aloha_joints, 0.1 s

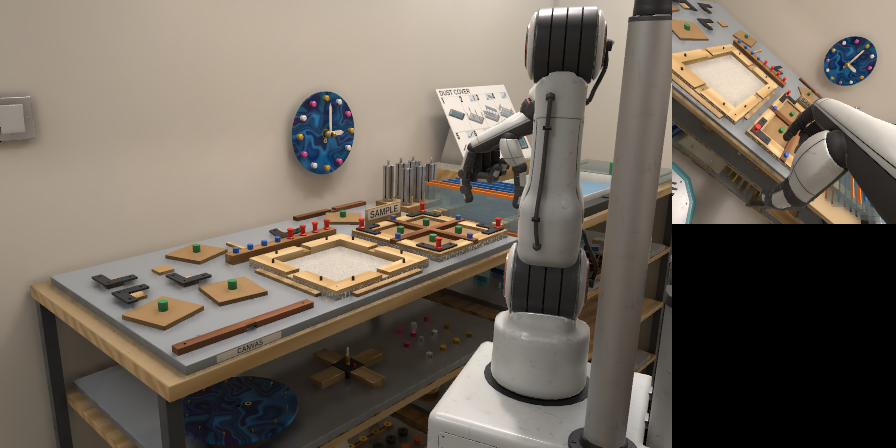R joints 81 -12 115 13 82 -106, 252 -366 1005, -2 2 -100, 99 -16 -2, 64, tips 22 6 176, 22 119 178, 9 62 106, -14 57 94, -30 55 85. Torso joints 380. Base. Camera -107 976 1312, 47 -84 -26, -87 -49 -1
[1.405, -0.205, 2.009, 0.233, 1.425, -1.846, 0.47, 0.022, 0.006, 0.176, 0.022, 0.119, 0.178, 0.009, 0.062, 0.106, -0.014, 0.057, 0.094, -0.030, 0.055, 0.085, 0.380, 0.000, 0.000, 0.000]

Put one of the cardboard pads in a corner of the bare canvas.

[1.262, -0.153, 1.978, 0.304, 1.210, -1.587, 0.35, 0.022, 0.018, 0.176, 0.022, 0.107, 0.167, 0.009, 0.062, 0.106, -0.014, 0.057, 0.094, -0.030, 0.055, 0.085, 0.380, 0.000, 0.000, 0.000]
